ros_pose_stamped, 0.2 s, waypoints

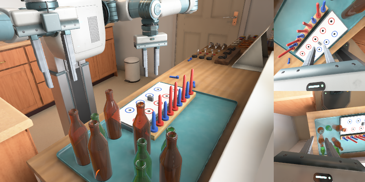R 485 -382 313, -1 0 -100, 26 97 0, 50. L 483 30 182, 1 0 -100, -63 -78 0, 36. Base. Camera 909 -606 498, -55 69 -47, 80 60 -5
right_pose: {position: {x: 0.4847, y: -0.3819, z: 0.3127}, orientation: {x: -0.130, y: -0.992, z: 0.001, w: 0.002}}
right_gripper: {position: 0.0501}
left_pose: {position: {x: 0.4834, y: 0.0305, z: 0.1825}, orientation: {x: 0.943, y: -0.334, z: 0.003, w: 0.000}}
left_gripper: {position: 0.0355}
base: {forward: 0.0000, left: 0.0000, turn_left: 0.000}

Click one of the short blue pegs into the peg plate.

right_pose: {position: {x: 0.4847, y: -0.3818, z: 0.3129}, orientation: {x: -0.130, y: -0.992, z: -0.003, w: 0.001}}
left_pose: {position: {x: 0.4922, y: 0.0184, z: 0.1966}, orientation: {x: 0.903, y: -0.431, z: 0.002, w: 0.000}}
base: {forward: 0.0000, left: 0.0004, turn_left: 0.000}
